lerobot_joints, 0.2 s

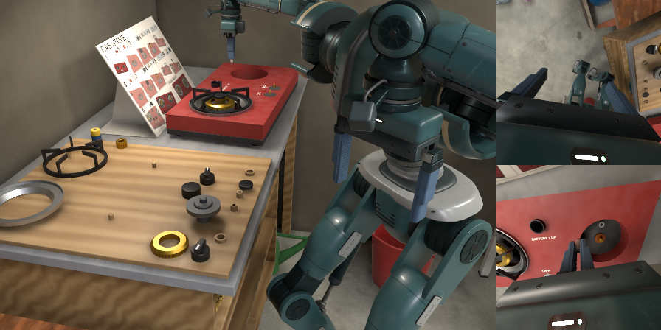R joints 86 124 -82 64 -90 96 -23, 25 -763 157, 0 1 -100, -59 -80 -1, 8. L joints 119 70 -89 127 -64 106 -107, 315 272 269, 0 0 -100, 22 -98 0, 110. Torso joints 348. Base. Camera 699 643 586, -41 -78 -48, -89 46 0
{"right_j1.pos": 86.1, "right_j2.pos": 124.3, "right_j3.pos": -81.8, "right_j4.pos": 64.4, "right_j5.pos": -90.1, "right_j6.pos": 95.8, "right_j7.pos": -23.3, "right_grip.pos": 7, "left_j1.pos": 119.3, "left_j2.pos": 69.8, "left_j3.pos": -89.1, "left_j4.pos": 126.6, "left_j5.pos": -64.0, "left_j6.pos": 106.0, "left_j7.pos": -106.8, "left_grip.pos": 100, "t1.pos": 347.8, "forward.pos": 0.0, "left.pos": 0.0, "turn_left.pos": 0.0}

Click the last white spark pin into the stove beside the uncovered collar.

{"right_j1.pos": 86.7, "right_j2.pos": 118.5, "right_j3.pos": -84.6, "right_j4.pos": 46.7, "right_j5.pos": -90.8, "right_j6.pos": 93.1, "right_j7.pos": -35.4, "right_grip.pos": 0, "left_j1.pos": 119.1, "left_j2.pos": 69.9, "left_j3.pos": -89.3, "left_j4.pos": 126.8, "left_j5.pos": -64.4, "left_j6.pos": 105.8, "left_j7.pos": -106.9, "left_grip.pos": 100, "t1.pos": 350.0, "forward.pos": 0.0, "left.pos": 0.0, "turn_left.pos": 0.0}
